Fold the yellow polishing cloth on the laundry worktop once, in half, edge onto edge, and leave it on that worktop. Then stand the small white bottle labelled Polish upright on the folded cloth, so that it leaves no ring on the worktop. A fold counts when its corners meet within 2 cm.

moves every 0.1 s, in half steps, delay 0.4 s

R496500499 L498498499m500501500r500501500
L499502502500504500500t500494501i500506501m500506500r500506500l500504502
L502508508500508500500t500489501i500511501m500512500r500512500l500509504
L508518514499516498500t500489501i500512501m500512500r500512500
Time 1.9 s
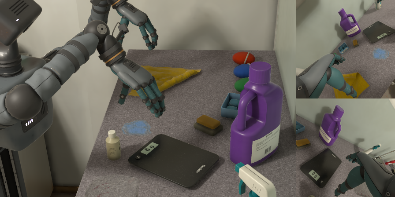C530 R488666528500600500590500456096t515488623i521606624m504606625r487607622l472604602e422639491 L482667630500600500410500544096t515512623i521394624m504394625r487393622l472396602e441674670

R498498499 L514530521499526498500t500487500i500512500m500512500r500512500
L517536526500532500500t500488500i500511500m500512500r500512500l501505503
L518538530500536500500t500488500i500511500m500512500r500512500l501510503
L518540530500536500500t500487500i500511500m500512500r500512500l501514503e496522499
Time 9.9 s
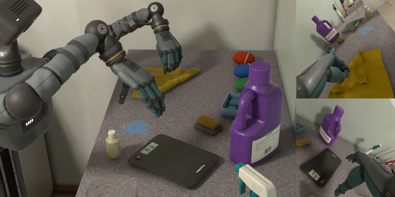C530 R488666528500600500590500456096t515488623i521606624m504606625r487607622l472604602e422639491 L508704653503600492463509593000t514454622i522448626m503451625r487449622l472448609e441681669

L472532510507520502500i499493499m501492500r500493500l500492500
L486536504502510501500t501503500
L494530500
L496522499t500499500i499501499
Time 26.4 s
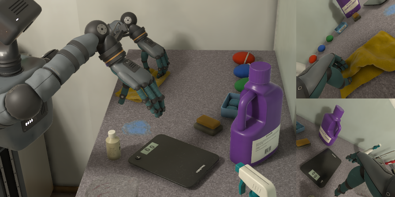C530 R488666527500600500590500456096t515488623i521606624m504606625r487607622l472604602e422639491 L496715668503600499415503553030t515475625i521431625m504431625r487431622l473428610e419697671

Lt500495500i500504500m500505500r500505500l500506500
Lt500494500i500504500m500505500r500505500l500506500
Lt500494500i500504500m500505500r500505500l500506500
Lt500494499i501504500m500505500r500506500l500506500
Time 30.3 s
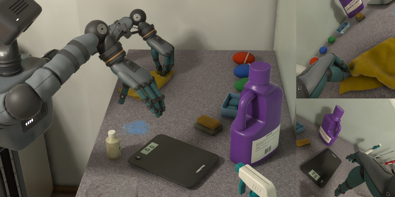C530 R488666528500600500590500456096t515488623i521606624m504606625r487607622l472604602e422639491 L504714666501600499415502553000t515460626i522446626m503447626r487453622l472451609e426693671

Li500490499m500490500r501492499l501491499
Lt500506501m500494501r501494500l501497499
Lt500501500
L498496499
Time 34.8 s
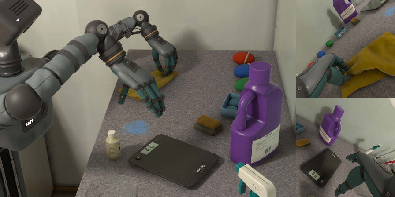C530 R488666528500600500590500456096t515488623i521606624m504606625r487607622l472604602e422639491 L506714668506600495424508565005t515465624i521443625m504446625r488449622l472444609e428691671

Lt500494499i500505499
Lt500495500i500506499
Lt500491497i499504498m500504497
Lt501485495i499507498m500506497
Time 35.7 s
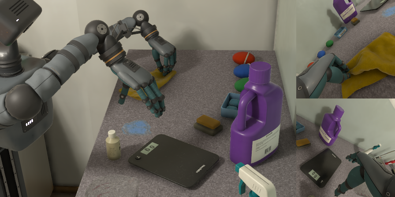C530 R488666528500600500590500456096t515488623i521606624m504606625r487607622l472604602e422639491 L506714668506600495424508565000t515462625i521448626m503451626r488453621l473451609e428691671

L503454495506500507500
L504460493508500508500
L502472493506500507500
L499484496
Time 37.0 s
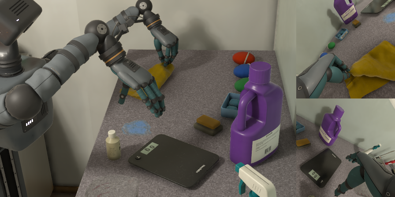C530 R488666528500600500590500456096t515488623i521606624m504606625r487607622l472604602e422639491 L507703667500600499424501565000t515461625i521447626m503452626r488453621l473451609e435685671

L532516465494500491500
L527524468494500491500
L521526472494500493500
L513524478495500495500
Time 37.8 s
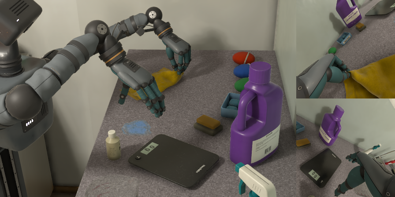C530 R488666528500600500590500456096t515488623i521606624m504606625r487607622l472604602e421639491 L520708654508599493425510565000t515461625i521447626m503452626r488453621l473451609e438684670

hold
L503506495502500501500
L511514493503500505500
L514516492503500505500
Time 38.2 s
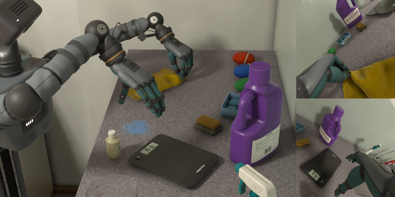C530 R488666528500600500590500456096t515488623i521606624m504606625r487607622l472604602e421639491 L521710653510599492425513565000t515461625i521447626m503452626r488453621l473451609e438684670

L512516493505500505500i500511496
L505508495t501489496i500505498m501500499r499495501l499496501
Lt501502498i500494499m500489500r499486501l498488501
L498498499t500511499i499487500m500483499r499483500l499481501
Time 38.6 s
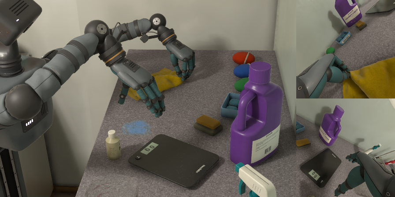C530 R488666528500600500590500456096t515488623i521606624m504606625r487607622l472604602e421639491 L524713652507600494425509565000t515461625i521447626m503452626r488453621l473451609e440682670

Lt500513499i500487499m501485499r500488500l500487500
Lt500512501i500490500m501490500r501491500l501494499
Lt500505500l501497499
L496498499i500499500l501497499
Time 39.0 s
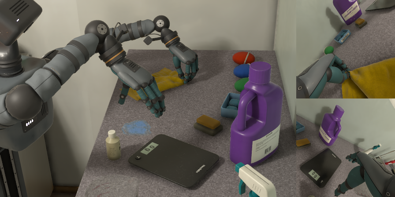C530 R488666528500600500590500456096t515488623i521606624m504606625r487607622l472604602e422639491 L525714652505600496424507565000t515461624i521445626m503447626r487445622l471444610e441681669

L496496499
L496484499
L495468497
L489452499500502500500
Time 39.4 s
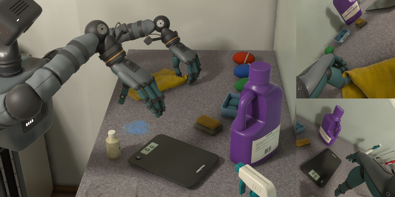C530 R488666528500600500590500456096t515488623i521606624m504606625r487607622l472604602e421639491 L525715652505600496424507565025t515473624i521433625m504434625r488433622l472432609e441681669

L475446498500504500500
L444458500501510502500
L415476500502516501500
L401486502502520501500
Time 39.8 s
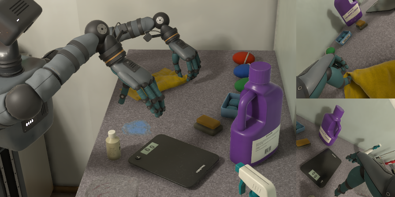C530 R488666528500600500590500456096t515488623i521606624m504606625r487607622l472604602e421639491 L524708652505600496425507566025t515473624i521433625m504433626r488433622l473431609e442680669

L397490501503522503500
L396498497503524503500e455536504
L397508492503524503500
L402514491501524504500
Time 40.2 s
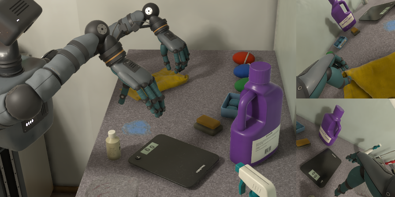C530 R488666528500600500590500456096t515488623i521606624m504606625r487607622l472604602e421639491 L508702652505600496432506573025t515473624i521433625m504433626r488433622l473431609e436688670

L413516490501522504500e448524499
L433514491501516504500e455508502
L455508493501512502500
L479504497
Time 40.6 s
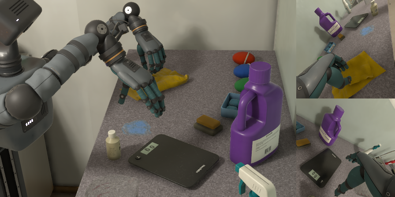C530 R488666528500600500590500456096t515488623i521606624m504606625r487607622l472604602e422639491 L487703651503600498445503584025t515473624i521433625m504433626r488433622l473431609e425697670

hold
L498500499
hold
hold
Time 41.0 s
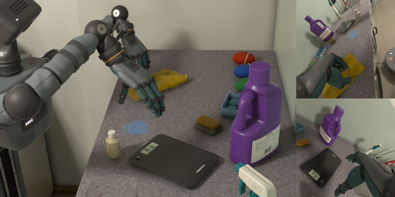C530 R488666528500600500590500456096t515488623i521606624m504606625r487607622l472604602e422639491 L477705650502600498453502588025t515473624i521433625m504433626r488433622l473431609e418699670

L497508495500506500500
L498518492500510500500
L498526492500512500500
L498528492500512500500
L498524494500508500500
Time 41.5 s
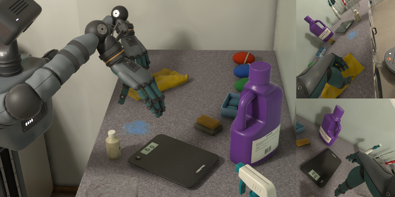C530 R488666528500600500590500456096t515488623i521606624m504606625r487607622l472604602e422639491 L477706650501600498454502589025t515473624i521433625m504433626r488433622l473431609e418699670

L497520497500504500500
L498516499
L498514499
hold
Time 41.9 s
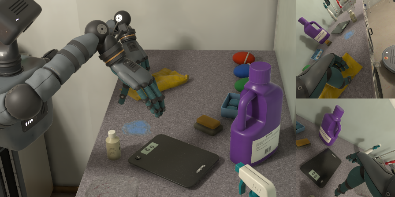C530 R488666528500600500590500456096t515488623i521606624m504606625r487607622l472604602e422639491 L477712648501600498462502592025t515473624i521433625m504433626r488433622l473431609e417701669

hold
hold
L498500499502500499500
L498500499504500501500t500498501i500503500m500503500r500504500l500502500
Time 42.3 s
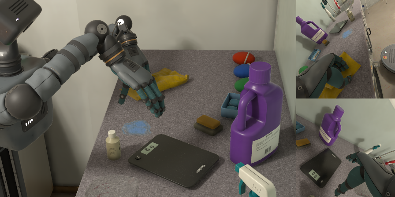C530 R488666528500600500590500456096t515488623i521606624m504606625r487607622l472604602e422639491 L477715648501600498463502593025t515473624i521433625m504433626r488433622l473431609e417702669

Lt500496501i500505500m500505500r500506500l500505500
Lm500505500
Lt499494500i500505500m500506500r500506500l500505500
Lt499494500i500505500m500506500r500506500l500504500
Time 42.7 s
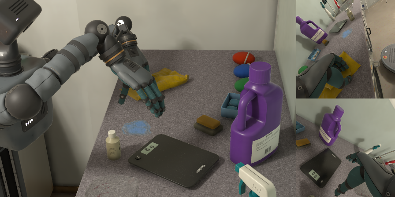C530 R488666528500600500590500456096t515488623i521606624m504606625r487607622l472604602e422639491 L477715648500600499463501593024t515473624i521434625m504434625r488433622l473431609e417702669

Lt500494500i500505500m500506500r500506500l500504500
Lt500494500i500505500m500506500r500506500l500504500
Lt500493500i500505500m500506500r500506500l500504500
Lt500493499i500505500m500506499r500506500l500504500
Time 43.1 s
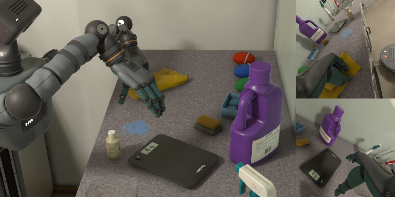C530 R488666528500600500590500456096t515488623i521606624m504606625r487607622l472604602e422639491 L477715648500600500463500593012t515467625i521440625m504441626r488441622l473437609e417702669

Lt500492499i500506500m500506499r500506499l500505500
Lt500492499i500506499m500506499r500505499l500505500
Lt500494499i500508498m500505500l500505500
Lt501491497i499506498m500502499l500506500
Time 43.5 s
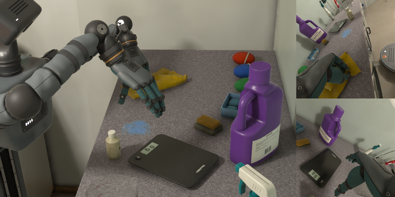C530 R488666528500600500590500456096t515488623i521606624m504606625r487607622l472604602e422639491 L477715648500600500463500593000t515461625i521445626m504447626r487448622l472442609e417701669

Lt501485495i499510497m501504498
Lt502479493i498512496m501505497
L496492499498500499500
L496480499496498499500
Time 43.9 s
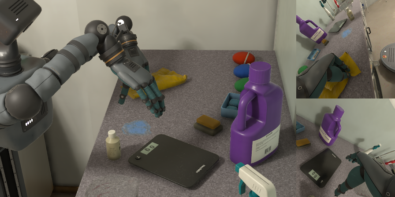C530 R488666528500600500590500456096t515488623i521606624m504606625r487607622l472604602e422639491 L477715648500600500463500593000t515461626i522447626m504450626r487453621l472448609e417701669

L500462494495494497500
L503450489495492497500
L506446482495490497500
L507448480495490497500e519478507
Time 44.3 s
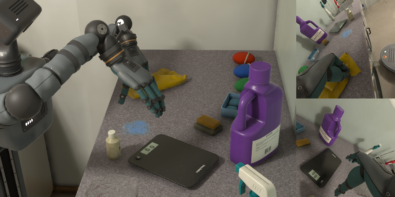C530 R488666528500600500590500456096t515488623i521606624m504606625r487607622l472604602e422639491 L477713648500600498462502593000t514461626i521448626m504450626r487453621l472451609e417701669

L506460482498492499500
L503474487498494501500
L500486494
hold
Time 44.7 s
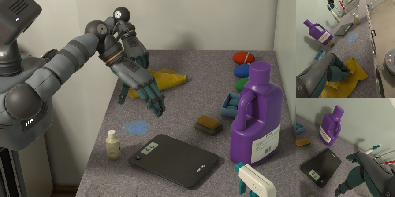C530 R488666527500600500590500456096t515488623i521606624m504606625r487607622l472604602e422639491 L479702645503600495456506590000t514461626i521448626m504450626r487453621l472451609e421698670

hold
hold
hold
hold
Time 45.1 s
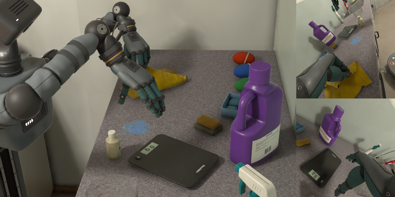C530 R488666528500600500590500456096t515488623i521606624m504606625r487607622l472604602e422639491 L479699643503600494453507588000t514461626i521448626m504450626r487453621l472451609e422696671

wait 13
L505490488499496498500
L512480474499492498500
L520468457500488500500
L528460443500484500500
L537466430502482499500
L543482422502482501500
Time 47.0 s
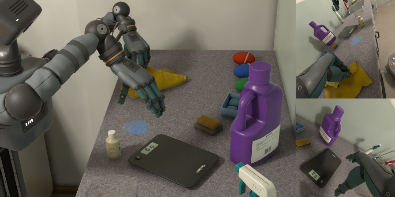C530 R488666528500600500590500456096t515488623i521606624m504606625r487607622l472604602e422639491 L481698642504600494452507587000t514461626i521448626m504450626r487453621l472451609e424695671

L546502417501482502500
L546520417502484501500
L542540427502488501500
L539554436502492501500
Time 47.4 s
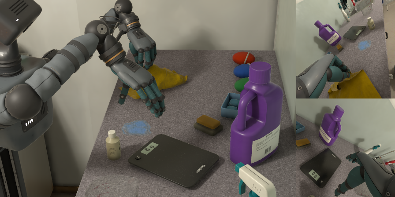C530 R488666527500600500590500456096t515488623i521606624m504606625r487607622l472604602e422639491 L488691629504600495442506581000t514461626i521448626m504450626r487453621l472451609e433687671

L536558447502494501500
L533556454502494501500
L532550458502492501500
L533544462502490499500
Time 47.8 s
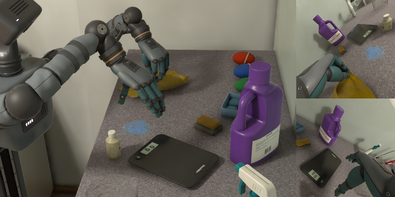C530 R488666527500600500590500456096t515488623i521606624m504606625r487607622l472604602e422639491 L498697612502600498434503575000t515461626i521448626m504450626r487453621l472451609e440680670

L536532465500488500500
L537520467500488500500
L537512469499486498500e534462472
L536508472499486498500e534462472
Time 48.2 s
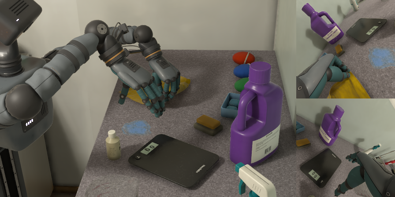C530 R488666528500600500590500456096t515488623i521606624m504606625r487607622l472604602e422639491 L506708602500600500430500571000t515461626i521448626m504450626r487453621l472451609e447674667

L533502477499486498500e530468473
L524504481500490500500e526472474
L512500491499494498500e514480484
L501498498
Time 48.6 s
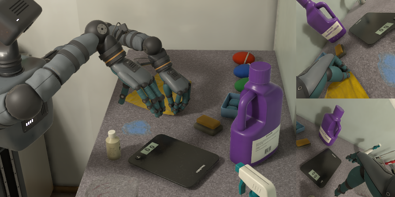C530 R488666527500600500590500456096t515488623i521606624m504606625r487607622l472604602e422639491 L515713595500600500423500564000t515461626i521448626m504450626r487453621l472451609e455667661

hold
hold
hold
hold
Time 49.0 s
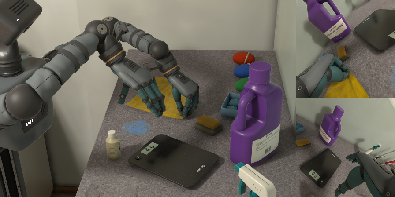C530 R488666527500600500590500456096t515488623i521606624m504606625r487607622l472604602e422639491 L520714592500600500419500559000t515461626i521448626m504450626r487453621l472451609e458663658

hold
hold
hold
hold
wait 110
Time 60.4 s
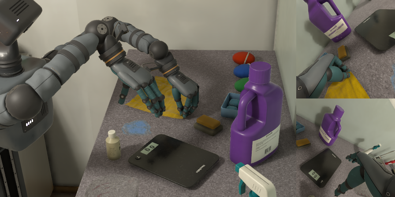C530 R488666528500600500590500456096t515488623i521606624m504606625r487607622l472604602e422639491 L520714592500600500419500559000t515461626i521448626m504450626r487453621l472451609e458663658

hold
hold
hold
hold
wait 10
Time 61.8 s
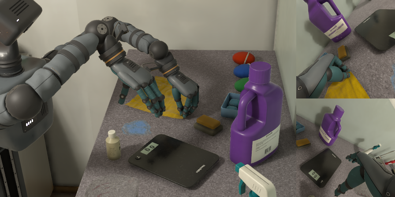C530 R488666528500600500590500456096t515488623i521606624m504606625r487607622l472604602e422639491 L520714592500600500419500559000t515461626i521448626m504450626r487453621l472451609e458663658

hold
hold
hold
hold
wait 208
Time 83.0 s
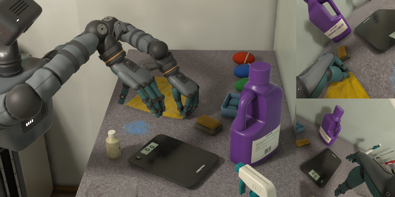C530 R488666528500600500590500456096t515488623i521606624m504606625r487607622l472604602e422639491 L520714592500600500419500559000t515461626i521448626m504450626r487453621l472451609e458663658

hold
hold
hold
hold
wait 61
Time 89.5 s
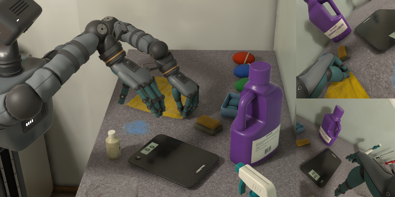C530 R488666528500600500590500456096t515488623i521606624m504606625r487607622l472604602e422639491 L520714592500600500419500559000t515461626i521448626m504450626r487453621l472451609e458663658

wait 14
R501504512499496498500t500504501i500497501m500496500r500496500l500497502 Lt502481493i500510496m500505497r500499500l500499500
R506508523499492496500t500509501i500491501m500491500r500491500l500493504 Lt501489496i500504498m500499498r500494501l499495501
R505508517499492496500t500511501i500489501m500488500r500488500l500491504 Lt501502498i500494500m500491499r500486501l499490501
Rt500512500i500488500m500488500r500488500l501491504 Lt500508499i499489500m500488500r500485500l500488500
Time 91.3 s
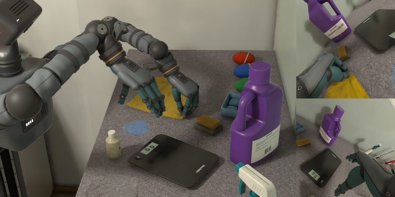C530 R488666528500600500590500456096t515488623i521606624m504606625r487607622l472604602e422639491 L520714592500600500419500559000t515461626i521448626m504450626r487453621l472451609e458663658

R496498499t500512500i500489500m500488500r500488500l501492503 Lt501510499i500488499m500488501r500489500l501487500
Rt500512500i500489500m500488500r500488500l500491502 L498496499r500494500l501492499
Rt500514500i500488500m500488500r500488500l500487502 L498482499t500504500i500496500l501495500
R499502504499498498500t500513500i500489500m500488500r500488500l500486501 L497466503
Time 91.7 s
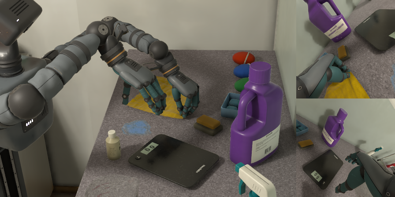C530 R489667531501600499592498460087t515496624i521597626m504598625r488598622l472598606e423640492 L520714592500600500419500559000t514461625i521448626m504448624r487448622l471447610e458663658

R511512532500488494500t500511500i500488500m500488500r500488500l500487500 L496454516500494500500t500499500i500501500l500499500
R521524563499476488500t500509500i500488500m500488500r500488500l500489500 L495450535499486498500
R527532580496470486500t500509500i500488500m500488500r500489500l500490500 L492458562499478496500
R531534585496468485500t500509500i500494500m500495500r500495500l500495500 L489466584499470496500
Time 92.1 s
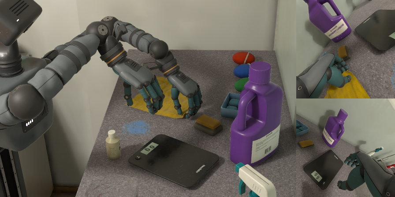C530 R489667531502600499592498460054t515513624i521581626m504582625r488582622l472583609e423640492 L520711592500600500419500559020t515471625i521436626m504437626r487436622l473435609e458662658

R531532587498468484500t500503500i500496500m500496500r500496500l500496500 L491472591497466497500
R531534585498466484500t500504500m500498500 L491478591499464496500
R532536581500466484500t500502499i500496499e524520535 L494494586499464498500
R531538579500466485500t500502500i500499500e520516538 L497510582501464498500
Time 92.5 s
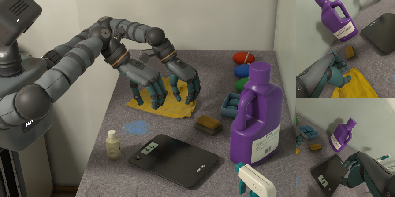C530 R495673545510599499597490478028t515524624i521567626m504567626r488567622l472569609e428643498 L519702602502600499412502548018t515470624i521437625m504436626r487436622l472434609e451668664

R534544572501466489500e524528537 L500518577502466499500
R536552567502464491500 L499518566502470501500
R540556564502464493500 L499514550502476501500e483512507
R539558562502466493500 L496510532500484500500
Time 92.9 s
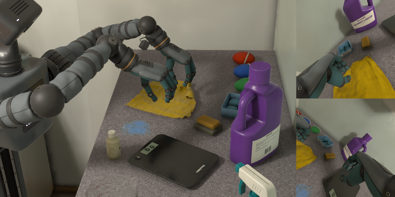C530 R503680564522598501598478503020t515529624i521564625m504564625r488565622l472567609e433647506 L519699622505600498403505523018t515470624i521437625m504436626r487436622l472434609e445680668

R534560557501470496500 L496504516
R530562552501476496500
R520552536501486498500 L498498499502500499500
R509536518e508540529
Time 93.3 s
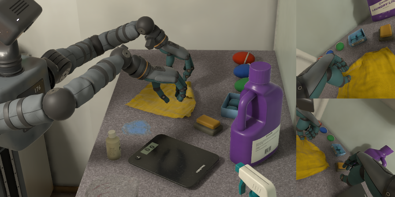C530 R511690578525596507593474526020t515529624i521564626m504564625r488565622l472567609e438654511 L519702634505600500400505504018t515470624i521437625m504436626r487436622l472434609e442684669

R502518506e505526517
Re500506508
hold
hold
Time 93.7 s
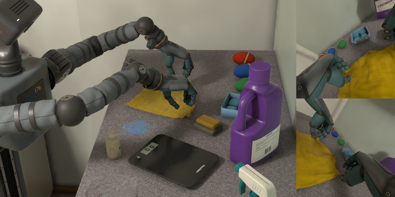C530 R518704590526596512586472542020t515529624i521564626m504564625r488565622l472567609e441667522 L519703636505600500400505500018t515470624i521437625m504436626r487436622l472434609e441685669

hold
hold
R495498497
hold
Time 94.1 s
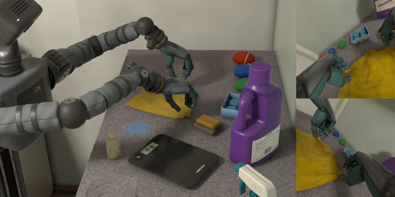C530 R519706591526596513586471542020t515529624i521564626m504564625r488565622l472567609e441667522 L519703636505600500400505501018t515470624i521437625m504436626r487436622l472434609e441685669

R495498497
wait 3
R496500501504502499500t500495500i500505500m500505500r500505500l500505500
R496502501509506502500m500506500l500506500
R499506502516510504500t500495500i500505500m500505500
R501508504520514505500r500502500
